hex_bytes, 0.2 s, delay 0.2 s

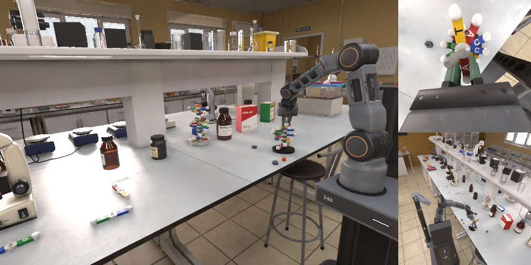R 461 283 1220, 9 90 42, 98 0 -20, 20. Base. Camera 1369, -1 26 97, 100 5 0

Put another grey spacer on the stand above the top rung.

800800800800800800A1A800800800
